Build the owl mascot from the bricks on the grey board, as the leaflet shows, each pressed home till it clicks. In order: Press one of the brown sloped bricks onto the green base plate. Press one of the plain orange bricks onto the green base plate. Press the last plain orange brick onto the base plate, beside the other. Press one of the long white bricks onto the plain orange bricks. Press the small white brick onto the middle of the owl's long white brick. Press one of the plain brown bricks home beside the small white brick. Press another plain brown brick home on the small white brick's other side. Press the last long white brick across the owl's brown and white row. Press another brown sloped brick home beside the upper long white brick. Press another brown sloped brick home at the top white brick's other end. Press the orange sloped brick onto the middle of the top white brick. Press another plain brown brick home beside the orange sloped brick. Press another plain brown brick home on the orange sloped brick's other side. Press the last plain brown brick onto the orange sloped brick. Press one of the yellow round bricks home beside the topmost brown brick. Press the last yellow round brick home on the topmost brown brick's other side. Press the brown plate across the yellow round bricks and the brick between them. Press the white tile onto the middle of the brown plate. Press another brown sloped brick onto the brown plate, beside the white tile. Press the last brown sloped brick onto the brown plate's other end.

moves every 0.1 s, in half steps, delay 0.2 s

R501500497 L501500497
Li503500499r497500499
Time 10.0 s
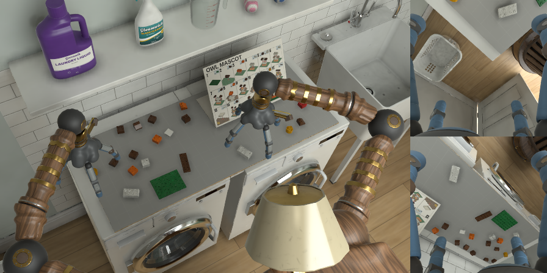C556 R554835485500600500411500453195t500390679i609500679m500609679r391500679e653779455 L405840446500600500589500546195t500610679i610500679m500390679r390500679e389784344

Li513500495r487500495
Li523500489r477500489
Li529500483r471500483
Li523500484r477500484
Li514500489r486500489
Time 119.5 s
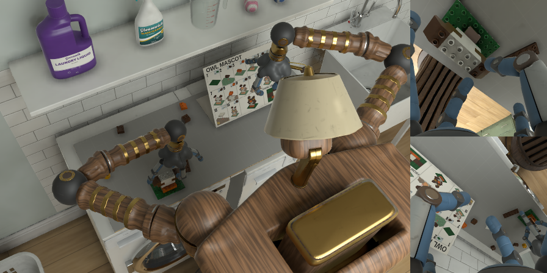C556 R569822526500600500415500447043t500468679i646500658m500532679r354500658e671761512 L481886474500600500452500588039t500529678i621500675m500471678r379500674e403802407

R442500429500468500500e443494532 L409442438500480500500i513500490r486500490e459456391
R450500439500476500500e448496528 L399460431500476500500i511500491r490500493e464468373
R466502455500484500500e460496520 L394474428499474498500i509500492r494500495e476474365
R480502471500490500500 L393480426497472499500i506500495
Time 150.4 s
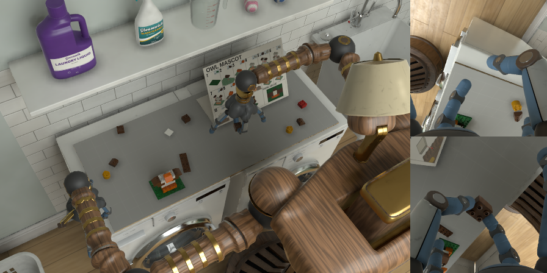C556 R541874518501600500529499404025t500478678i617500677m500523678r384500676e632799559 L404887419500600500401500486044t500532678i646500658m500468679r354500657e461803332

R400494428499494503500e387498453
R400494428501494502500e389500446
R400496428501494502500e390500438
R398498429501494504500e395500432
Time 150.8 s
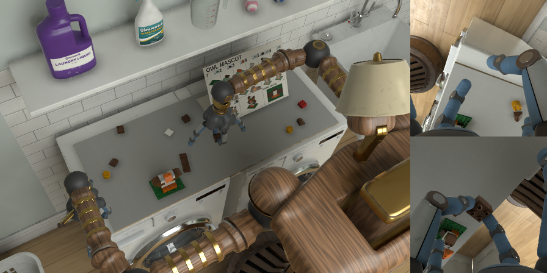C556 R518873502501600499533499406025t500478678i617500677m500523678r384500676e607799549 L404887419500600500401500486044t500532678i646500658m500468679r354500657e461803332

R397500431501492504500e402504427
R397504431499490504500e404506420
R399514431499492504500e410508414
R401522430501492504500e411512403
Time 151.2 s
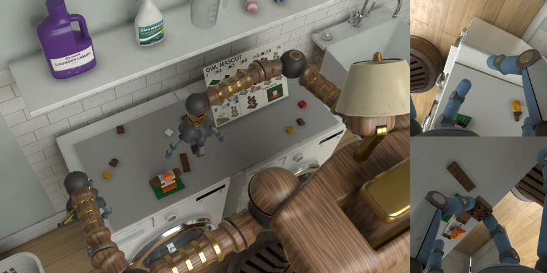C556 R495872487502600499538499408025t500478678i617500677m500523678r384500676e584800533 L404887419500600500401500486044t500532678i646500658m500468679r354500657e461803332

R402526429501492504500e417514397
R413532436501492504500e431518401
R430534448501492504500e445518411
R453536467
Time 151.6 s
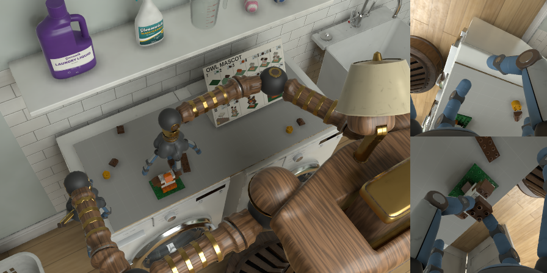C556 R473877471502600499544498410025t500478678i617500677m500523678r384500676e566803511 L404887419500600500401500486044t500532678i646500658m500468679r354500657e461803332

R481538487
R499532503
R504516505
hold
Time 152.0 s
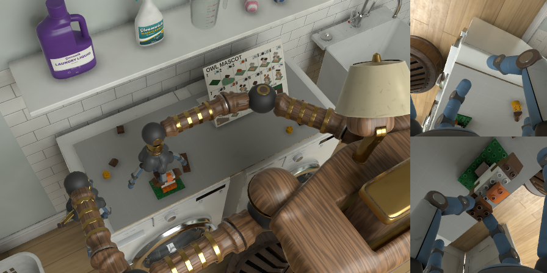C556 R464885465501600499547499412025t500478678i617500677m500523678r384500676e561807503 L404887419500600500401500486044t500532678i646500658m500468679r354500657e461803332

hold
hold
hold
R504500501
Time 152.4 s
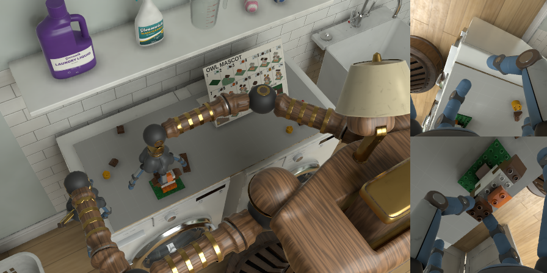C556 R464886465500600499547499412025t500478678i617500677m500523678r384500676e562807503 L404887419500600500401500486044t500532678i646500658m500468679r354500657e461803332

R506500500
hold
hold
hold
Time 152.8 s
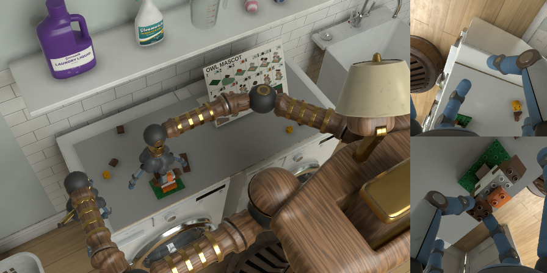C556 R465886466500600499547499412025t500478678i617500677m500523678r384500676e562807504 L404887419500600500401500486044t500532678i646500658m500468679r354500657e461803332

R504504501501500502500
R507508502503500501500
R507508502503500501500
hold
R504506499
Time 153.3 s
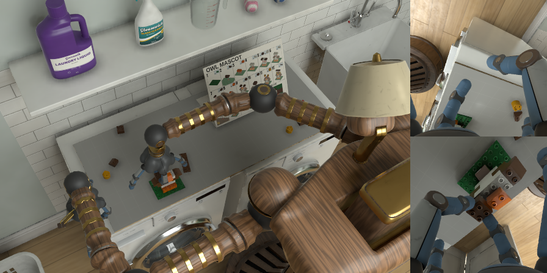C556 R465887466500600501546501411025t500478678i617500677m500523678r384500676e562808504 L404887419500600500401500486044t500532678i646500658m500468679r354500657e461803332

R504508499
R504508499
R504510499
R502518499
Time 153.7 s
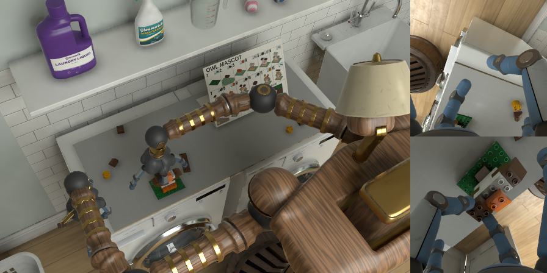C556 R465888466499600501547501412025t500478678i617500677m500523678r384500676e562808504 L404887419500600500401500486044t500532678i646500658m500468679r354500657e461803332

R504524501
R504522501
hold
hold
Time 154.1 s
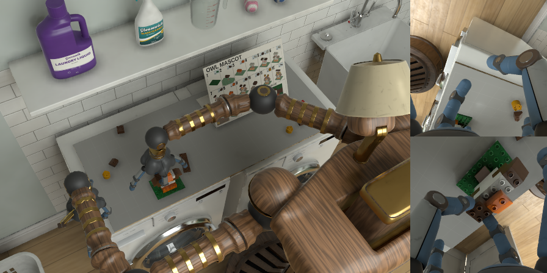C556 R465889466499600501547501411024t500479678i617500677m500523678r384500676e562809504 L404887419500600500401500486044t500532678i646500658m500468679r354500657e461803332

R504508501t500512494m500482491
R504500501t500499500m500499500
R504500499m500501500
R504500499t500499500m500501500
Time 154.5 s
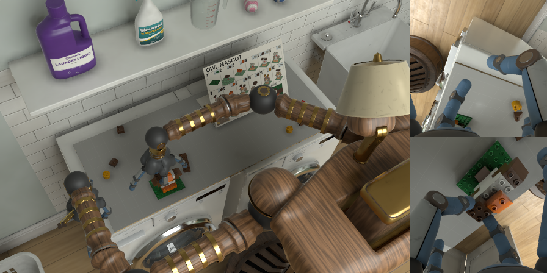C556 R465889466499600501547501412026t500478678i617500677m500524679r384500676e562809504 L404887419500600500401500486044t500532678i646500658m500468679r354500657e461803332

R504496501t500499499m500501499
R504490501t500498499m500502499e497486497
R503468501t500493500i512500494m500507500r488500494
R506450511500504500500t500493500i519500489m500508500r483500491
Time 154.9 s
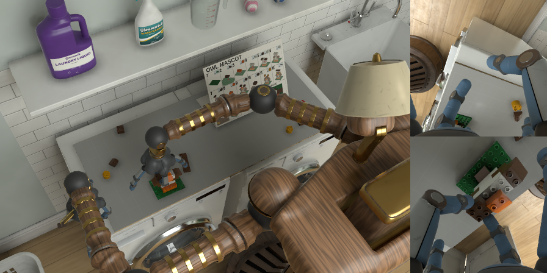C556 R465888466499600501547501412031t500475678i617500677m500526678r384500676e562808505 L404887419500600500401500486044t500532678i646500658m500468679r354500657e461803332

R519454551500518500500t500495501i519500489m500505501r483500490
R532470595500532500500i515500489r484500489
R539498616498542501500t500499501i512500491r487500490e545496571
R539520618497550499500i505500495r490500492e547504564
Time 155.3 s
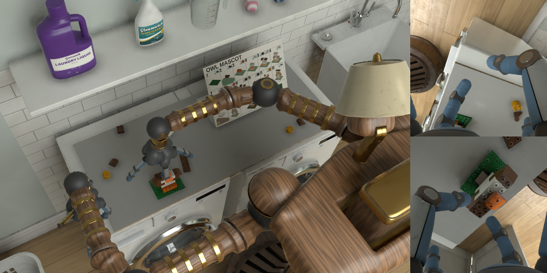C556 R468879477499600501535502406044t500469678i638500665m500532679r365500666e567804513 L404887418500600500401500486044t500532678i646500658m500468679r354500657e461803332

R535532617499554498500i509500492r494500495e543516553
R534536613500556500500i505500496e539518548
R534544613500556500500e537520542
R534540615500554500500i504500496r499500499
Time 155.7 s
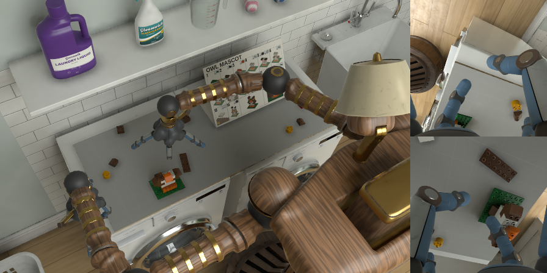C556 R476885502499600500495500400044t500468679i642500661m500532679r355500658e578806527 L404887419500600500401500486044t500532678i646500658m500468679r354500657e461803332

R537534616500556500500i502500498
R541534615500558500500
R539530616500558500500e533512529
R534532615500554500500
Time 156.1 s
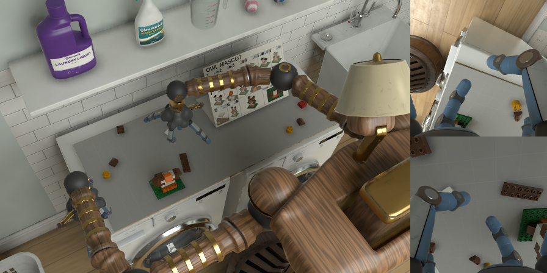C556 R484893528500600500454500411044t500468679i646500658m500532679r355500658e588811535 L404887419500600500401500486044t500532678i646500658m500468679r354500657e461803332

R528530602502548499500
R523526587502540499500
R517518564503530501500
R512512542501520502500
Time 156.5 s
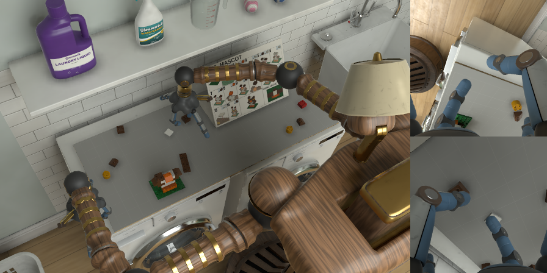C556 R490899550500600499425500434044t500468679i646500658m500532679r354500657e593814539 L404887419500600500401500486044t500532678i646500658m500468679r354500657e461803332

R509506520
R504502505502502499500
hold
hold
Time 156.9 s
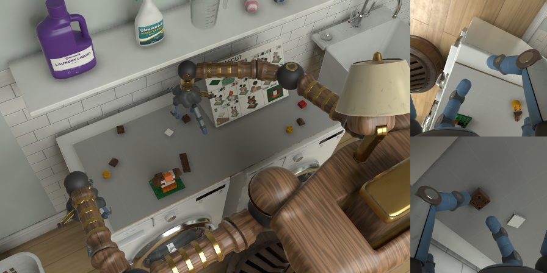C556 R491901556500600500419500442044t500468679i646500658m500532679r354500657e594816539 L404887419500600500401500486044t500532678i646500658m500468679r354500657e461803332

R504520499
R504540501t500503500m500497500
R504540499t500505500m500495500e492518490
R502526499t500505500m500495500e493508492
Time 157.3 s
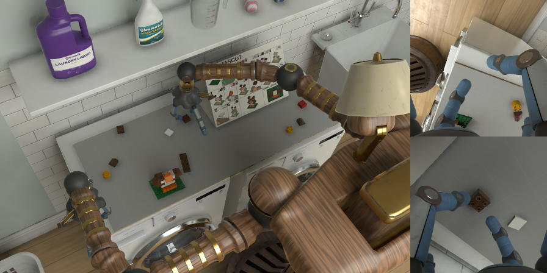C556 R491905556500600500419500442043t500469679i646500658m500532679r354500657e593818538 L404887419500600500401500486044t500532678i646500658m500468679r354500657e461803332

R501514497t500505500m500494500e498500494
R504506499t500505500m500494500e497502497
Rt500505500m500494500
Rt500505500m500494500
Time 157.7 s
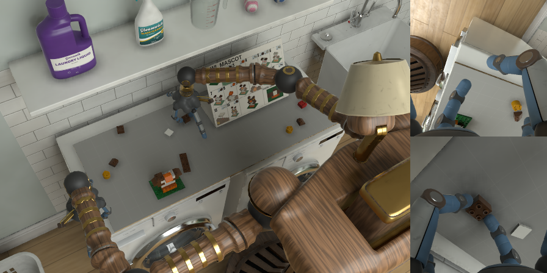C556 R491909556500600500419500442030t500475679i646500658m500525679r354500657e592819538 L404887419500600500401500486044t500532678i646500658m500468679r354500657e461803332

Rt500505497i499500501m500492496r501500501
Rt500514492i494500505m500479488r504500504
Rt500522486i493500506m500468478r507500506
R502496499t500523485i492500506m500467477r508500506
R502474499t500524486i492500506m501466478r508500506
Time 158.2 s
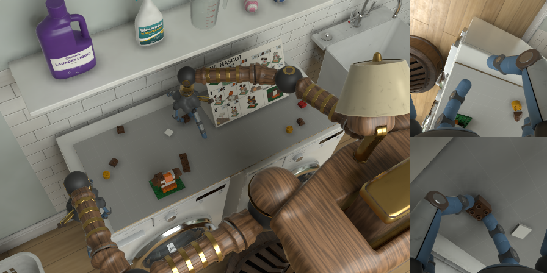C556 R491909556500600500419500442026t500477679i643500660m500523679r356500659e593819538 L404887419500600500401500486044t500532678i646500658m500468679r354500657e461803332

R501450491500496500500i492500506r508500506
R498446456500476500500i492500505r508500505
R492454418500456500500i492500505r508500505e498474501
R490464394500444500500i492500505r508500505e485474494
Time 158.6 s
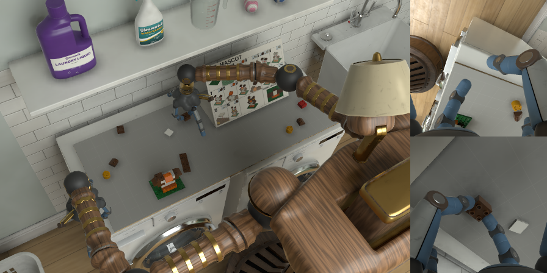C556 R491902555500600500421500439025t500478678i634500667m500522679r366500667e594815540 L404887419500600500401500486044t500532678i646500658m500468679r354500657e461803332

R487468384500438500500i492500505r508500505e477478487
R486470382499438498500i491500505r509500505e472482480
R488472382497440499500i493500504r509500504e469486477
R488472382497442499500i495500502r507500504e468486473
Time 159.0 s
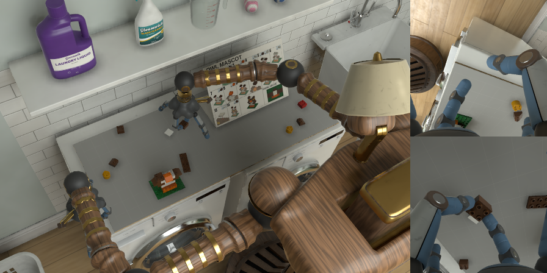C556 R488894531500600501454501411025t500478678i624500673m500522679r376500673e591810538 L404887418500600500401500486044t500532678i646500658m500468679r354500657e461803332

R488468384500444500500i496500502m500467478e465484470
R488470382500444500500e461484465
R488470382497446499500e457484460
R490472383497446499500e453486455
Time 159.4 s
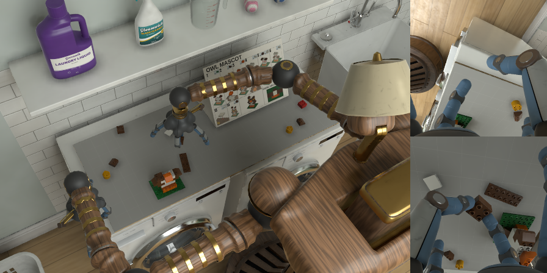C556 R484887506500600501496501400025t500478678i617500676m500522679r383500677e584807532 L404887419500600500401500486044t500532678i646500658m500468679r354500657e461803332

R492474387500448500500e460488456
R493486403500456500500e462490456
R495500428500468500500e474502467
R498516463498482501500e482510479
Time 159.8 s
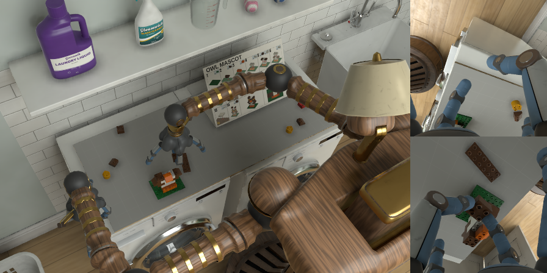C556 R481882481500600501536501407025t500478678i616500677m500522679r384500677e575804523 L404887419500600500401500486044t500532678i646500658m500468679r354500657e461803332

R503532489
R502520499
hold
hold
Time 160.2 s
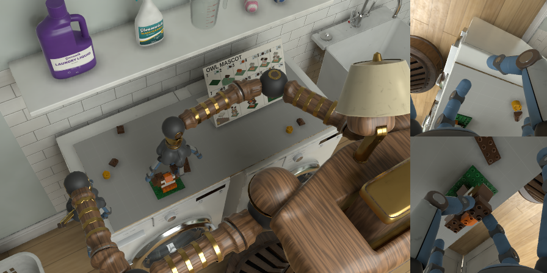C556 R480885474501600500547500412025t500478678i616500677m500522679r384500677e573806521 L404887419500600500401500486044t500532678i646500658m500468679r354500657e461803332

hold
R499504498501500502500
R497508497
R497508497
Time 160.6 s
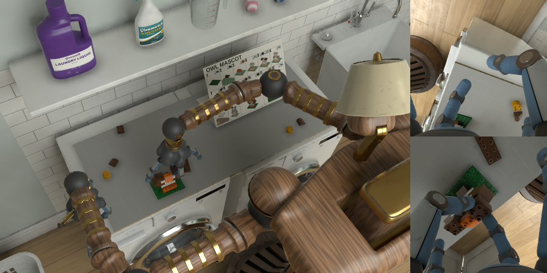C556 R480886474500600500546500411025t500478678i616500677m500522679r384500677e573806521 L404887419500600500401500486044t500532678i646500658m500468679r354500657e461803332

R500506500
hold
R504506499
R504508499
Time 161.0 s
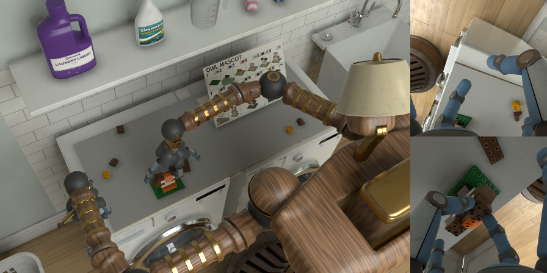C556 R479887474500600501547501412025t500478678i616500677m500522679r384500677e573807520 L404887419500600500401500486044t500532678i646500658m500468679r354500657e461803332

R504512499
R504520499
R502524499
R504520499
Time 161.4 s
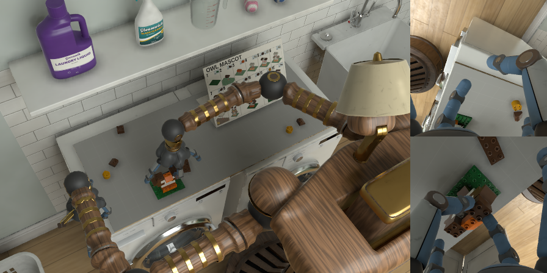C556 R479888473499600501547501412024t500478678i616500677m500522678r384500677e573808520 L404887419500600500401500486044t500532678i646500658m500468679r354500657e461803332

hold
hold
R504510501t500512494m500482491
R504502501t500499500m500499500
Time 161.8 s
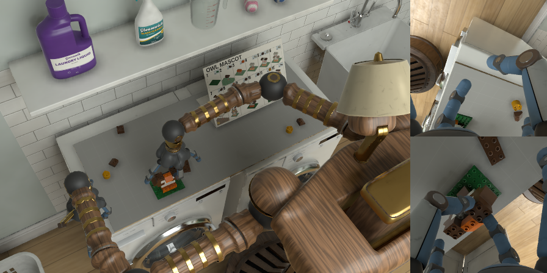C556 R479889473499600501546501411024t500478678i616500677m500522678r384500677e573809520 L404887419500600500401500486044t500532678i646500658m500468679r354500657e461803332

R504500499m500501500
R504500499t500498500m500501500
R504496499t500498499m500501499
R504490499t500498499m500502499 L503502503
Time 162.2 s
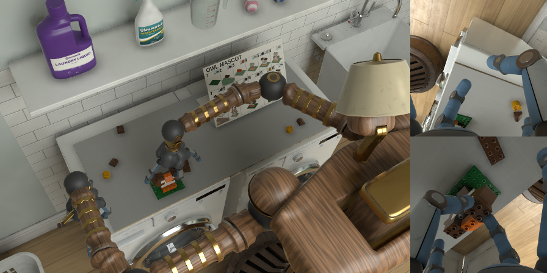C556 R479888473500600501547501411029t500476679i616500677m500525679r384500677e573809520 L404887419500600500401500486044t500532678i646500658m500468679r354500657e461803332

R502468499t500493500i512500493m500507500r488500493e497476499 L505516521500494500500
R505444503i517500490r480500488e501462504 L509528546500486500500
R518416511500504500500i523500486r478500486e510450516 L512528578503476501500
R537400517500508500500i519500487r482500488 L514522605503468501500
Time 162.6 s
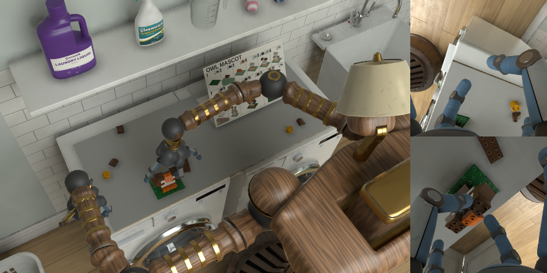C556 R480881474499600501547501411040t500470678i625500672m500530678r375500672e573804521 L405890424500600500402500481044t500532678i646500658m500468679r354500657e459805335

R560402528500508500500i512500490r488500491 L519514618503462501500e461520585
R580416538499510498500i506500495r493500494 L517508621503458503500e463512591
R594430547499512498500i505500496 L517506621503454503500e469512589
R601442549499512498500i505500496r497500497 L517504619503450503500e471514596
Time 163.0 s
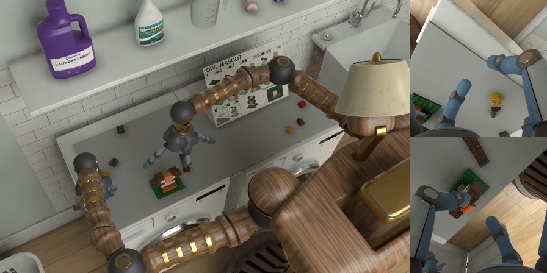C556 R491861480499600501541502409044t500468679i641500662m500532679r356500660e583793531 L408894448499600502411500454044t500532678i646500658m500468679r354500657e451809353

R606454551499512496500i503500497 L517504619504448505500e475510597
R608460552499514496500 L517502621504446505500
R609466554499516496500i501500499r495500496e595482557 L517500621504446505500
R611470555499516498500i503500497e599478551 L517500621504446505500
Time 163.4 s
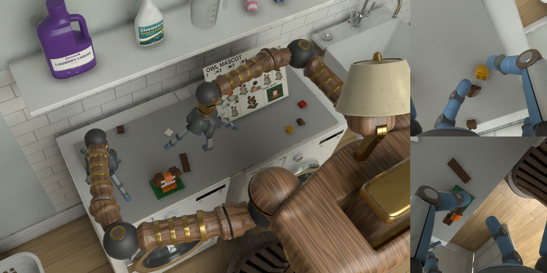C556 R513850490499600501531501405044t500468679i644500660m500532679r357500660e602787546 L411895475496600503436500423044t500532678i646500658m500468679r354500657e446811374

R613474555499516498500i504500496r497500498e604480545 L517500621504446505500
R613478555499516496500e609488542 L517500621502446506500
R614480557499516496500e611492535 L517498619502448506500
R614482557499516496500i504500496e618494530 L517498619502452506500
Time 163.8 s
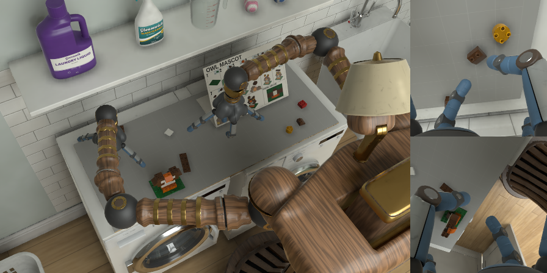C556 R537844502499600501520501402044t500468679i643500660m500532679r353500657e626783556 L414895501493600501473499404044t500532678i646500658m500468679r354500657e445813400

R613484555499518498500e621494523 L517498619502456506500
R613486555499518498500e626500517 L517500619502460506500
R614488557499518496500e628504510 L513504603502466506500
R614490557499518496500e629504501 L512512580501474504500
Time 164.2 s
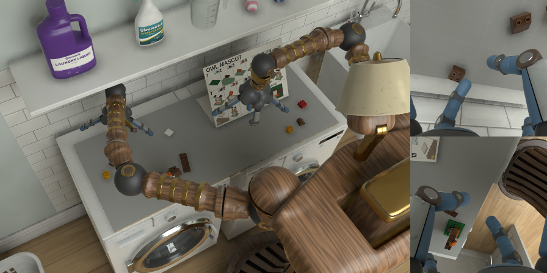C556 R561840514499600501507501400044t500468679i643500660m500532679r355500658e654782561 L418895528490600499508499400044t500532678i646500658m500468679r354500657e451813428

R613490555499518498500e632504492 L506526544501484504500
R615492554499518498500e633508483 L502534512501490504500
R615492554499516498500e633514474 L498524494
R613492555499516498500e628512466
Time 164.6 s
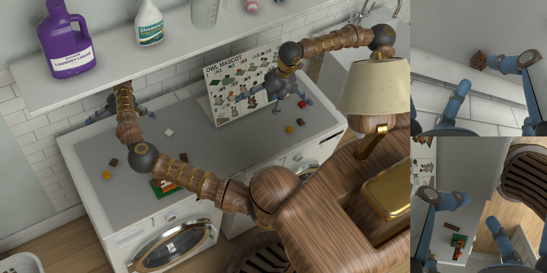C556 R585838527499600500493500400044t500468679i643500660m500532679r355500658e683783560 L419900539489599497523499403044t500532678i646500658m500468679r354500657e457816442

R612492557499516498500e625514458 L501502497
R614494557499516498500e618514450
R611494555499516498500e611518446
R611494555501516497500e606508439
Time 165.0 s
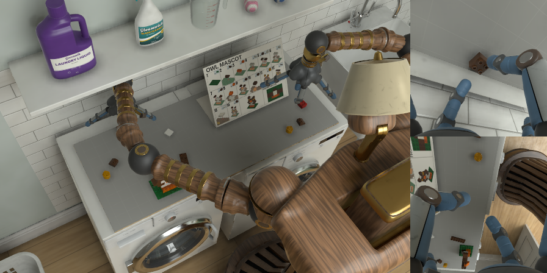C556 R610836539499600500482500402044t500468679i643500660m500532679r355500658e712787550 L419901539488599497523500403044t500532678i646500658m500468679r354500657e457817442

R613494555501514497500e607454418 L499500498
R613496555499514498500e600432408
R613496555501512497500e587462414
R609498554502512499500e569504430
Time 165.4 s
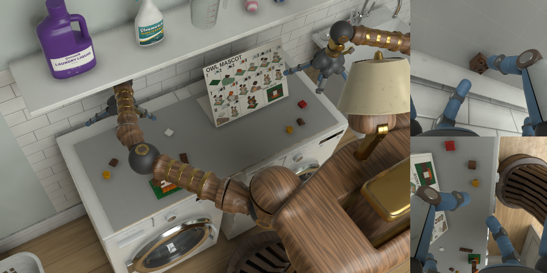C556 R634834551500600499471499404044t500468679i643500660m500532679r355500658e736781532 L419901539488599497523500403044t500532678i646500658m500468679r354500657e457816442

R601502550502510499500e553520444
R589508546502508499500e541514453
R568514532499506498500
R547516520501504497500
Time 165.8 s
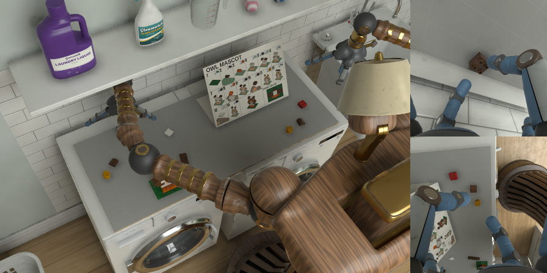C556 R657835562499600500464499407044t500468679i643500660m500532679r355500658e749784518 L419901539488599497523500403044t500532678i646500658m500468679r354500657e457816442

R523512511
hold
hold
hold
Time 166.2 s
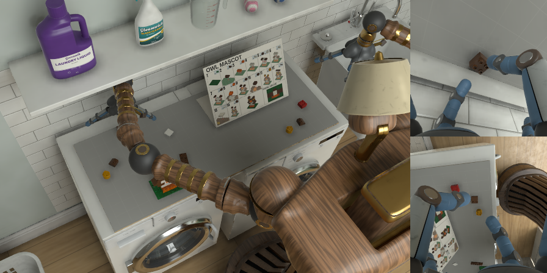C556 R663837566500600500462500407044t500468679i643500660m500532679r355500658e752786515 L419901539488599497523500403044t500532678i646500658m500468679r354500657e457816442

R501500497500500500500
R501500497
hold
L499500496
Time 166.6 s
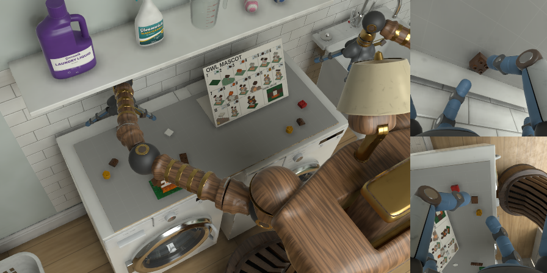C556 R663837566500600500462500407044t500468679i643500660m500532679r355500658e752786515 L419901539488599497523500403044t500532678i646500658m500468679r354500657e457816442

hold
hold
hold
L499520496
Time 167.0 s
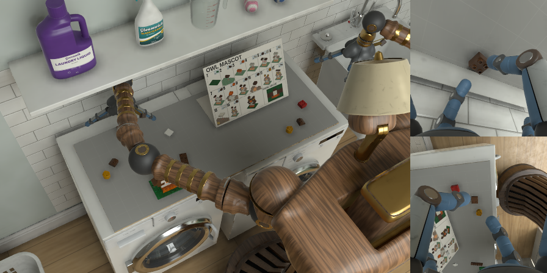C556 R663837566500600500462500407044t500468679i643500660m500532679r355500658e752786515 L419901539488599497523500403044t500532678i646500658m500468679r354500657e457816442

L496538495t500498500m500503500
L497540497t500496500m500505500
L499528498
L499514498t500496500m500505500
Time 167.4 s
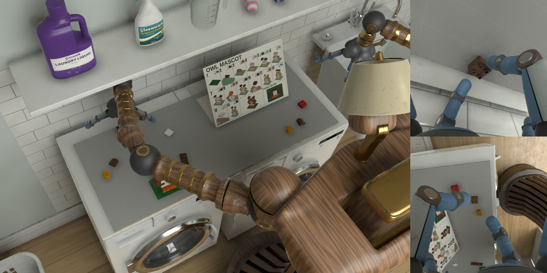C556 R663837566500600500462500407044t500468679i643500660m500532679r355500658e752786515 L418907539488599497523500403040t500530679i646500658m500470679r354500657e458820443

Lt500496500m500505500
Lt500496500m500505500
L501502497t500496500m500505500
Lt500501500m500501499
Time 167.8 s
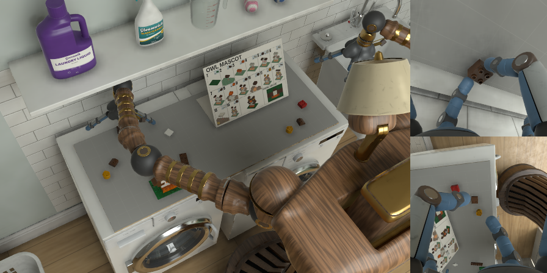C556 R663837565500600500462500407044t500468679i643500660m500532679r355500658e752786515 L418908539488599497523500403030t500525679i646500658m500475679r354500657e459821443

Lt500492496i497500503m500513493r503500503
Lt500483490i492500506m500526484r507500506
L499496498t500477486m500533478
L499474498i492500506m500532479r508500506
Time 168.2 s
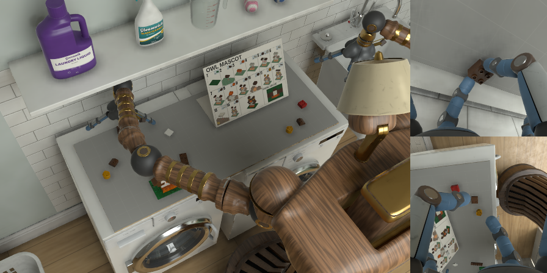C556 R663837566500600500462500407044t500468679i643500660m500532679r355500658e752786515 L418908539488599497523500403026t500524678i643500660m500478678r356500660e459821443

L503450495i492500506m500531480r508500506e491468497
L514434478i492500505r508500506
L526432459i492500505r508500505
L542458435i492500505r508500505
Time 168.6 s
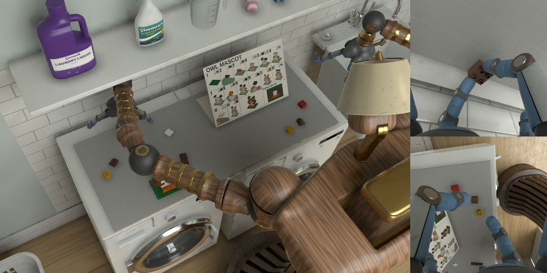C556 R663837566500600500462500407044t500468679i643500660m500532679r355500658e752786515 L419899537488599497523500403025t500523678i633500668m500479678r366500667e456815439

L557488418i492500505r508500505e467494408
L565502404i492500505r508500505e470500405
L569502399i491500504r508500504e476500403
L571496398i492500504e482500407
